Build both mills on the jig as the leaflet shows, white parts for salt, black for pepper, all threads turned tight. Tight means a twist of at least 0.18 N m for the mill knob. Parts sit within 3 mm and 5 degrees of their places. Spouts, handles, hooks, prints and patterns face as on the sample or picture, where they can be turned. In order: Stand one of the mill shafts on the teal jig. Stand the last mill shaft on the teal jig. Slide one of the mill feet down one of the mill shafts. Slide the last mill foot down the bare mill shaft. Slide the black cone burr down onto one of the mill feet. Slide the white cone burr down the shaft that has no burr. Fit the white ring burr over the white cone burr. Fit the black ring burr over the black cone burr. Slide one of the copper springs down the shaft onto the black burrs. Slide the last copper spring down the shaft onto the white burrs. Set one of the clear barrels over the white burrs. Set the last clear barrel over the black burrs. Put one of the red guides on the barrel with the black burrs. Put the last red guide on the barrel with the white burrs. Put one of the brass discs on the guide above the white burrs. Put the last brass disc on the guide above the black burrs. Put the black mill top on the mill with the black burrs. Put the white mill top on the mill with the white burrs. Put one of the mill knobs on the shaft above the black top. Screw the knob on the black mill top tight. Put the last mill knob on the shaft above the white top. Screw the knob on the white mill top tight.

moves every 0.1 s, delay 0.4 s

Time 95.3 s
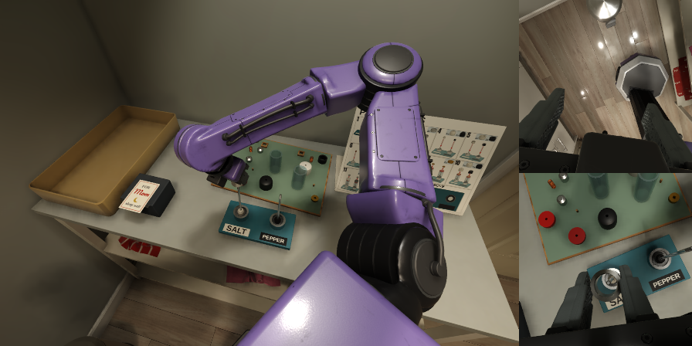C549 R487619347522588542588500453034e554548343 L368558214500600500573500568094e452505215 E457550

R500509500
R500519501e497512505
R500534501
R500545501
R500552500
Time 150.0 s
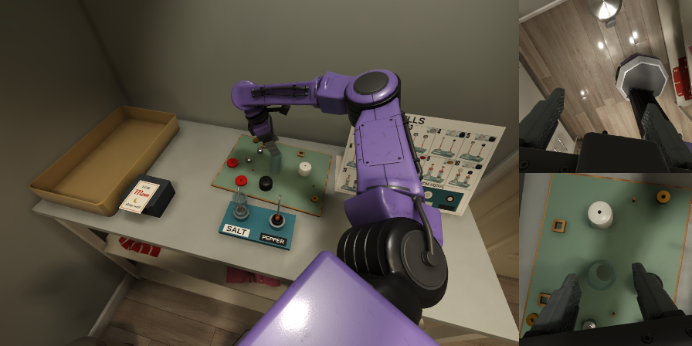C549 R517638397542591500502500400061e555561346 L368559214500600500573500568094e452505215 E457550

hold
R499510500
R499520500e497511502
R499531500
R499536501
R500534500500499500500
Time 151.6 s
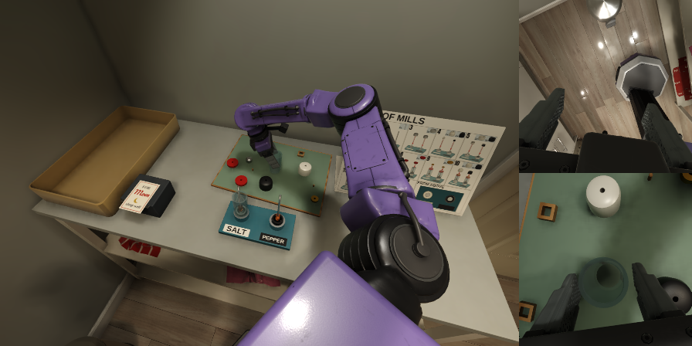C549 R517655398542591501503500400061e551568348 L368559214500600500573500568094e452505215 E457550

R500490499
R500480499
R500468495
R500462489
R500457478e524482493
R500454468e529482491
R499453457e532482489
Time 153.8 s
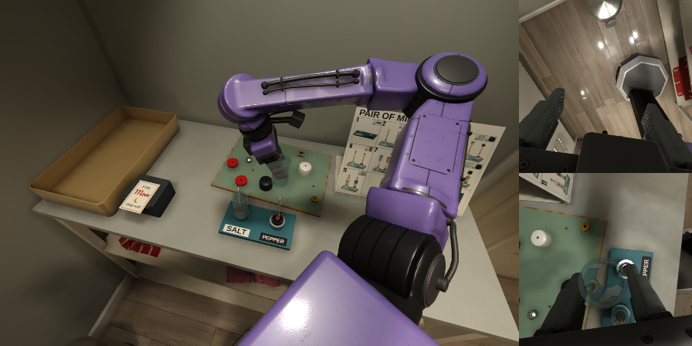C549 R516608345542591502503501400048e576549336 L368559214500600500573500568094e452505215 E457550

R500503499
hold
hold
R500509500
R500520500
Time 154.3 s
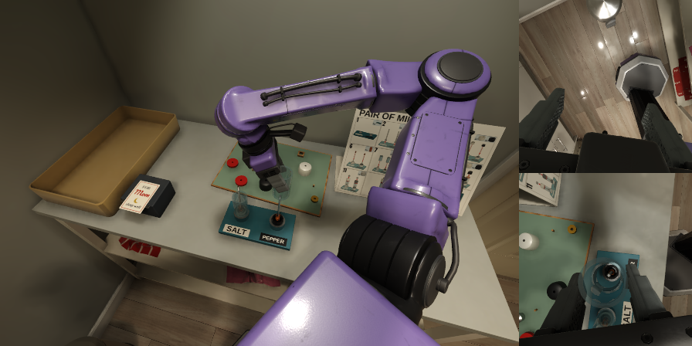C549 R516610337542591501503500400048e575548335 L368559214500600500573500568094e452505215 E457550

R500535500
R500546500
R500553500e494523511
R500556500e492523511
R500555500e491523511
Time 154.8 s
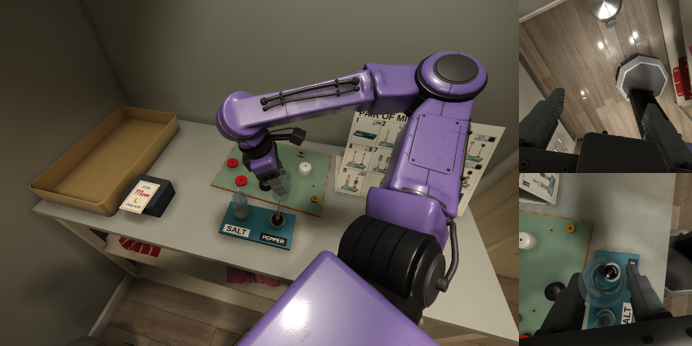C549 R516615337543590501503500400048e575550336 L368559214500600500573500568094e452505215 E457550

R500552500
R500544500
R500534500
R500521500
hold
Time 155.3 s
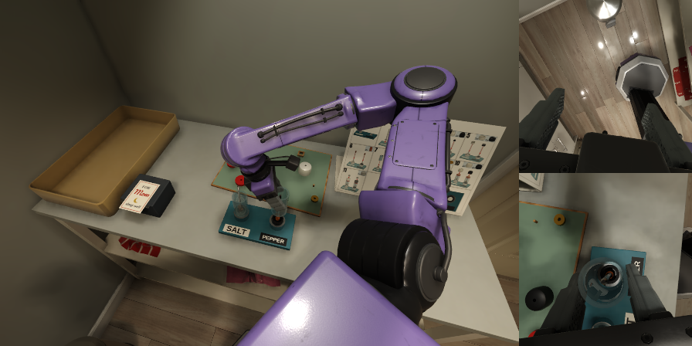C549 R516633338543590501503500400048e572556340 L368559214500600500573500568094e452505215 E457550

hold
hold
hold
hold
hold
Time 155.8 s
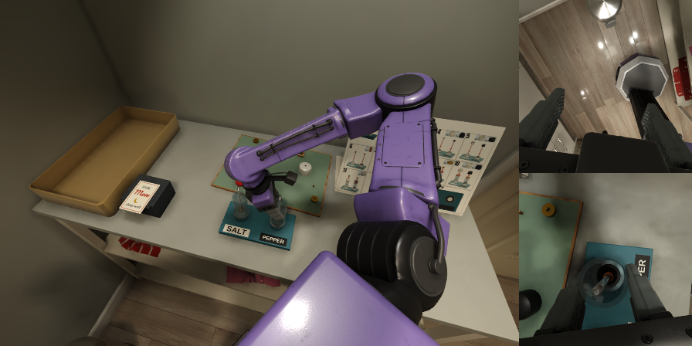C549 R516645338542591501503500400048e569560342 L368559214500600500573500568094e452505215 E457550

R499501499
R499502499
R499504499
R500505500
R500506500
R500506500
R500506500
R500505500
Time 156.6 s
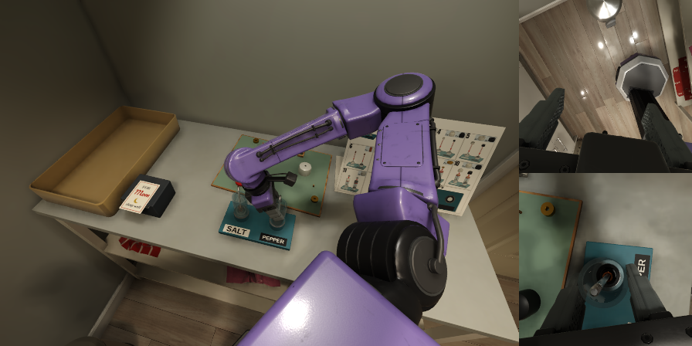C549 R515645337542591501503500400048e568560342 L368559214500600500573500568094e452505215 E457550

R500500500
hold
hold
hold
hold
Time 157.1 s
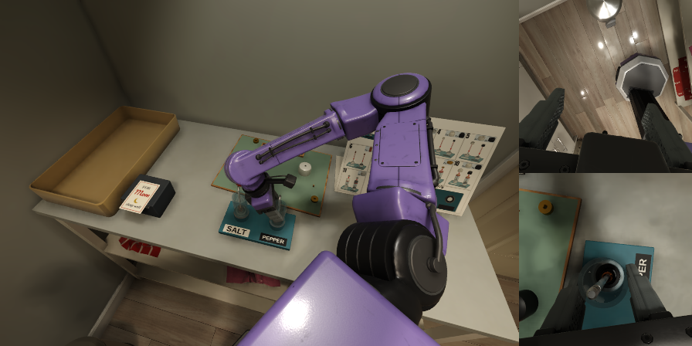C549 R515647338543590501503500400048e567560343 L368559214500600500573500568094e452505216 E457550

hold
R500500500500500500513
hold
hold
hold
hold
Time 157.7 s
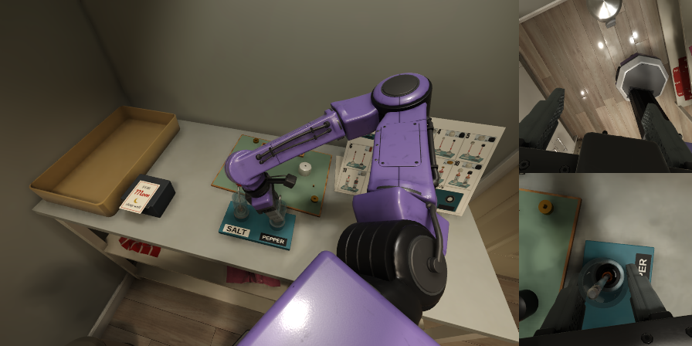C549 R515647338542591501503500400048e567560343 L368559214500600500573500568094e452505215 E457550

R495494499
R487486499
R477474499
R469465499
R466459504
R467458511500500501500e478477498
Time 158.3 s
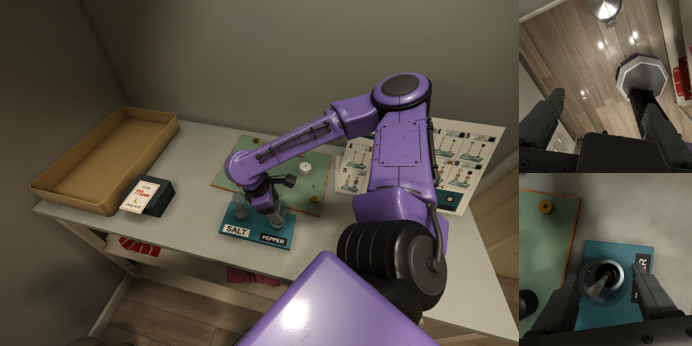C549 R515646337542591501503500400061e567560343 L368559214500600500573500568094e452505215 E457550

R470457523e485482498
R473456536500500502500e489484497
R476459547500500503500e489487497
R478465553e487491499
R480477552500500502500
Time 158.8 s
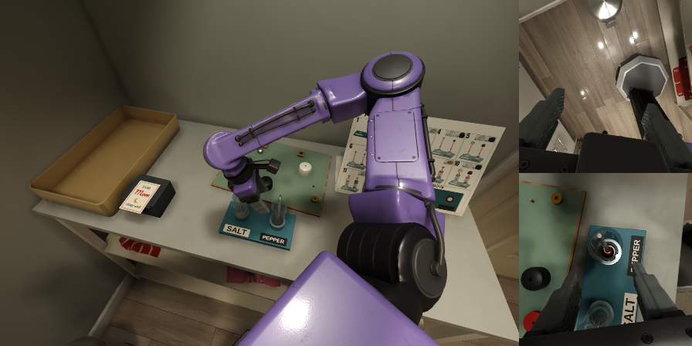C549 R503631340542591501503500400061e558550343 L368559214500600500573500568094e452505216 E457550

R483491547500500502500
R485507542
R487522538500500502500
R487537536501500502500
R487550536501500503500e480529510
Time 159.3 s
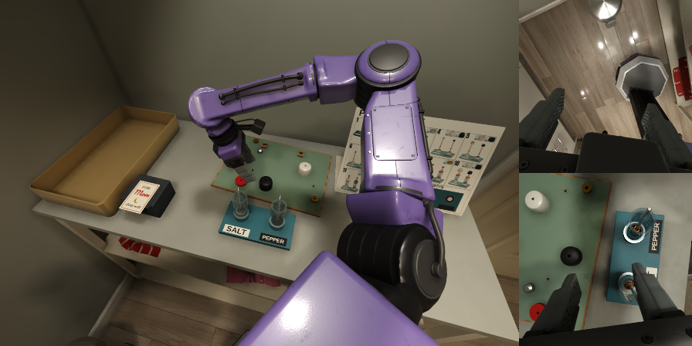C549 R495620356540592501503500400061e554547342 L368559214500600500573500568094e452505215 E457550

R487560535501500503500e477534510
R488567533e476539509
R490567529500500503500
R492564524
R494554517
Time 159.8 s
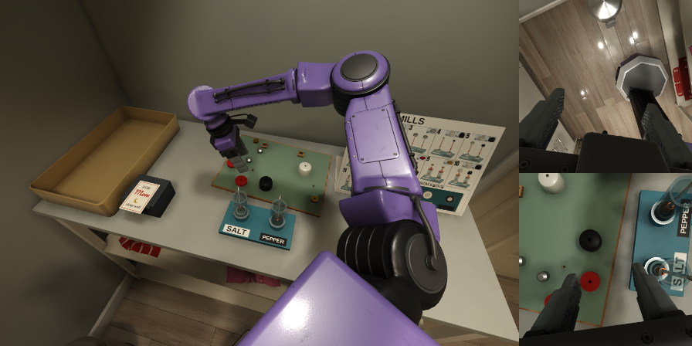C549 R489630371537593500502500400061e546552345 L368559214500600500573500568094e452505215 E457550

R497543510501499502500
R498529505
hold
hold
R500503500
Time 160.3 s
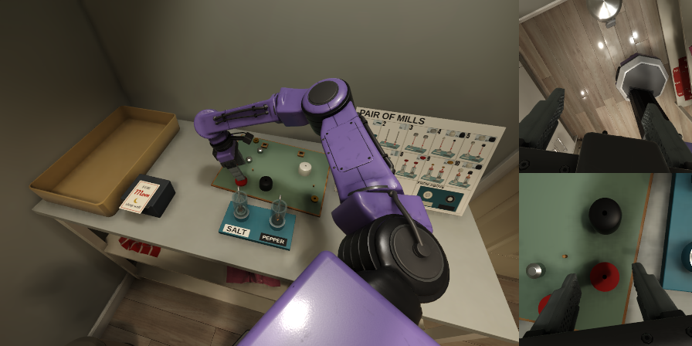C549 R486654381535594500502499400061e535567348 L368559214500600500573500568094e452505215 E457550

hold
hold
R501509500
R501517500
R501522500
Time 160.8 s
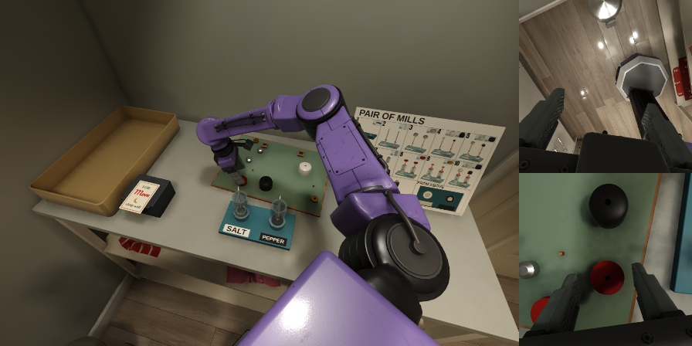C549 R486658382534594501503500400061e534569348 L368559214500600500573500568094e452505215 E457550

R500521500e496513500
R500515500
hold
hold
R500500500500500500478
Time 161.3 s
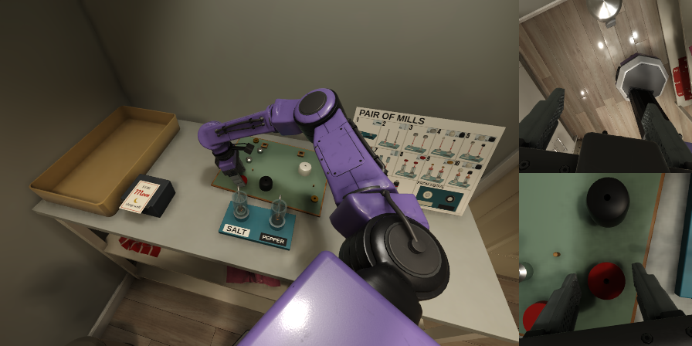C549 R486664382534594501503500400061e533572348 L368559214500600500573500568094e452505215 E457550

hold
hold
hold
hold
R500500500501500500492
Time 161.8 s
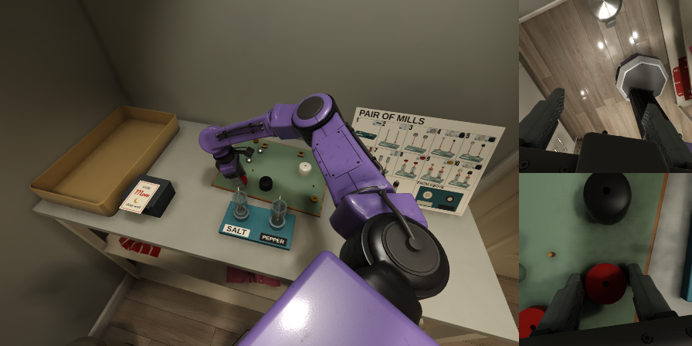C549 R486666382534594501503500400044e533573348 L368559214500600500573500568094e452505215 E457550

hold
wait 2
R500489499
R501479499
R503468495
R507464490
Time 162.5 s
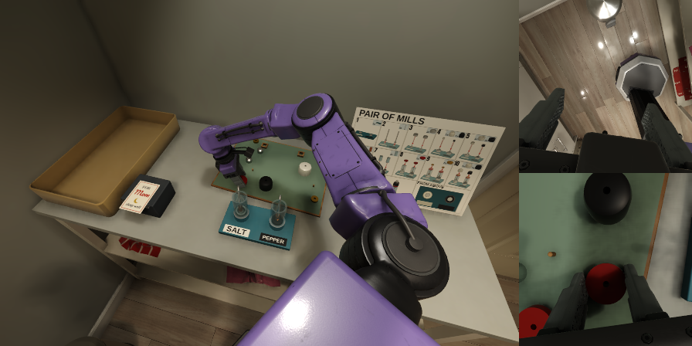C549 R486666382534594501503501400044e533573348 L368559214500600500573500568094e452505215 E457550

R514463480e529478500
R520463471e537478499
R527462462e545479497
R530459457
R531454456
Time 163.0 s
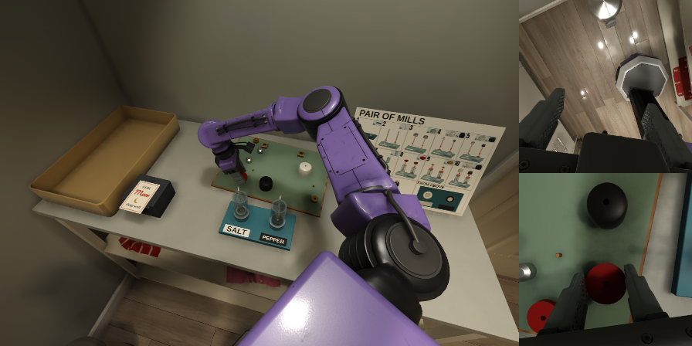C549 R487657380534594502503501400044e538567348 L368559214500600500573500568094e452505215 E457550

R530449457
R529445459
R528445460e543484484
R528448460e541491484
R529454459
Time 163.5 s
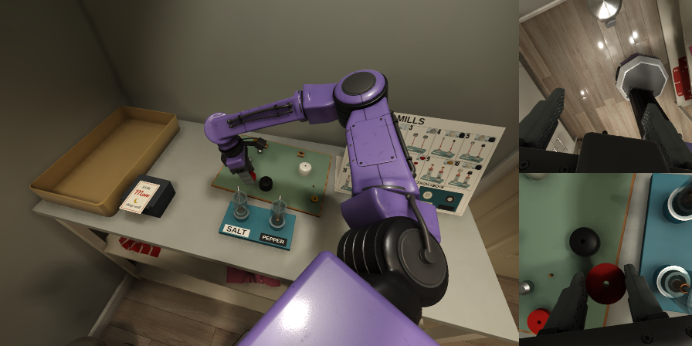C549 R495644368533594502503501400044e552560346 L368559214500600500573500568094e452505215 E457550

R530463458
R530472457
R527485461
R522496467
R515508478
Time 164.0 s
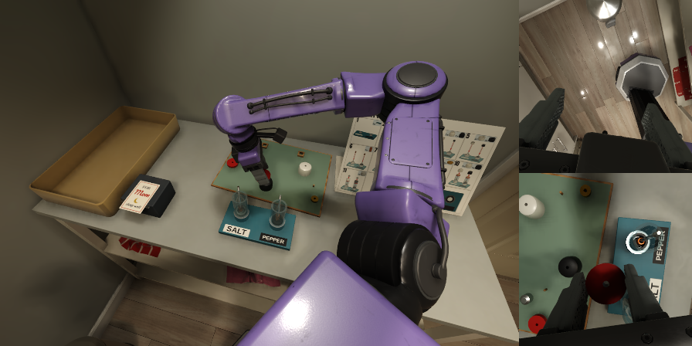C549 R506624353533594502503501400044e569555341 L368559214500600500573500568094e452505215 E457550

R509515487
R504514495
hold
hold
R500501499
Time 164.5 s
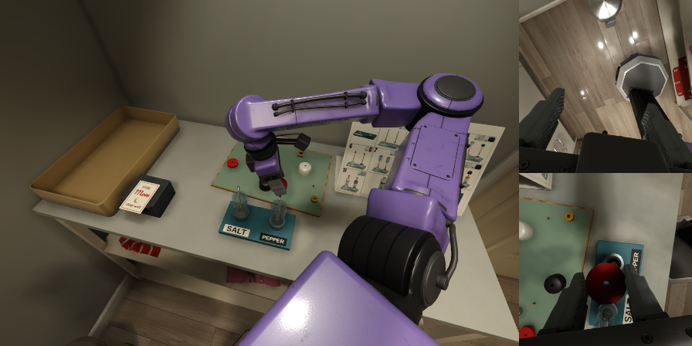C549 R516618338534594502503501400044e581559336 L368559214500600500573500568094e452505216 E457550

hold
hold
hold
R501501501499500500500
hold
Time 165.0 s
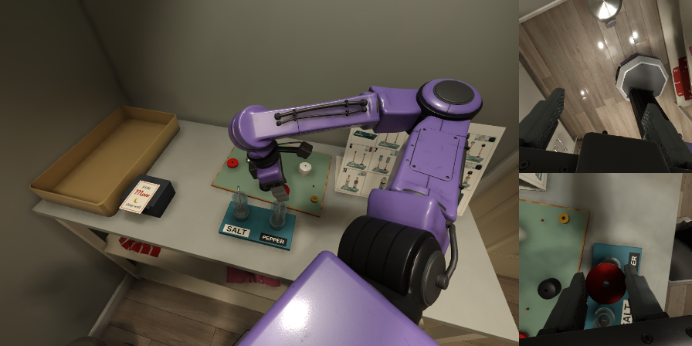C549 R517621337534594501503501400044e581559336 L368559214500600500573500568094e452505215 E457550

R501503500
R501504500
R500506500
R500507500
R500507500
R500507500
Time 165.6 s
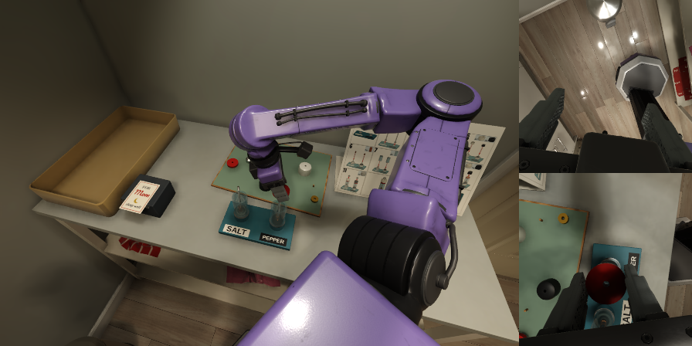C549 R517622338534594501503500400044e581560336 L368559214500600500573500568094e452505215 E457550

R500508500
R500508500
R500508500
R500508500
R500508499
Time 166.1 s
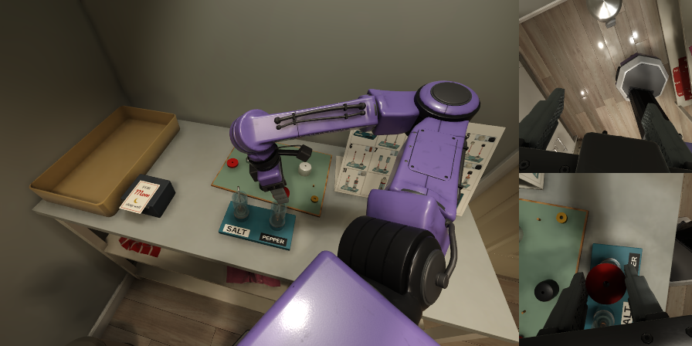C549 R517624338534594501503500400044e581560336 L368559214500600500573500568094e452505215 E457550

R500507499
R500507500
R500507500
R500508500
R500508500
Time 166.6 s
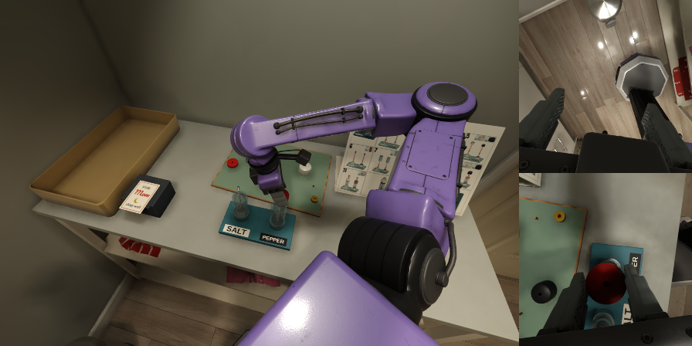C549 R517627338534594500502500400044e581561336 L368559214500600500573500568094e452505215 E457550

R500508500
R500507500
R500507500
R500507500
R500508500
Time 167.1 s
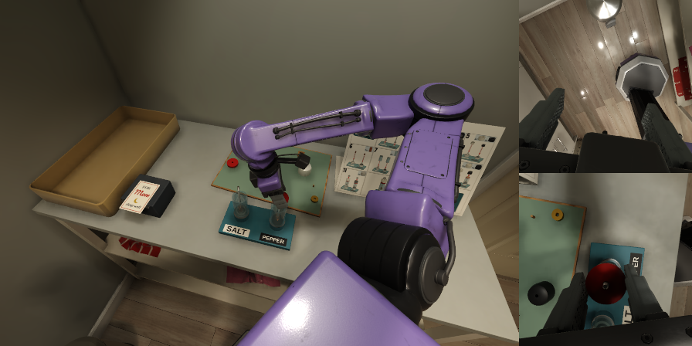C549 R517630338534594501503500400044e580562337 L368559214500600500573500568094e452505215 E457550

R500508500e500505501
R500508499
R500508499
R500507500
R500508500
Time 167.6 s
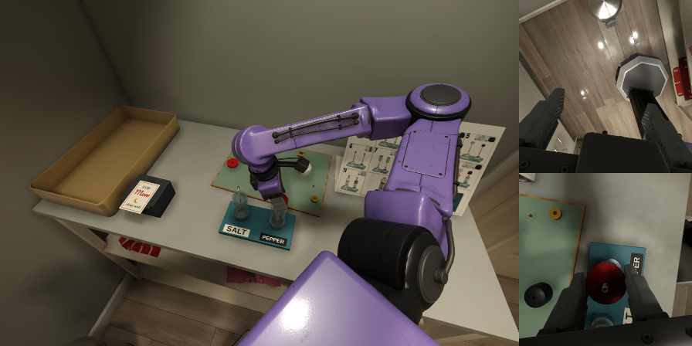C549 R517633338534594501503500400044e580562337 L368559214500600500573500568094e452505215 E457550

R500507500
R500508500
R500508500
R500507500
R500505500
